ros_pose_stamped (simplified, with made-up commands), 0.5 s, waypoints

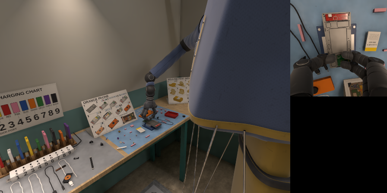R 515 -494 45, 6 8 -99, 60 79 10, 13, tips 0 -19 161, 15 17 160, -15 16 160. Base. Camera 155 648 676, 30 -89 -33, -95 -30 -5
pose: {position: {x: 0.5145, y: -0.4943, z: 0.0450}, orientation: {x: 0.317, y: 0.947, z: 0.048, w: 0.017}}
gripper: {position: 0.0130}
thumb: {thumb_x: 0.0000, thumb_y: -0.0191, thumb_z: 0.1612}
index: {index_x: 0.0152, index_y: 0.0168, index_z: 0.1601}
middle: {middle_x: -0.0152, middle_y: 0.0159, middle_z: 0.1599}
base: {forward: 0.0000, left: 0.0000, turn_left: 0.000}

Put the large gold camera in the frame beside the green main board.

pose: {position: {x: 0.5184, y: -0.4897, z: 0.0506}, orientation: {x: 0.317, y: 0.947, z: 0.049, w: 0.017}}
gripper: {position: 0.0151}
thumb: {thumb_x: 0.0000, thumb_y: -0.0198, thumb_z: 0.1589}
index: {index_x: 0.0152, index_y: 0.0172, index_z: 0.1603}
middle: {middle_x: -0.0152, middle_y: 0.0179, middle_z: 0.1599}
base: {forward: -0.0001, left: -0.0001, turn_left: 0.000}
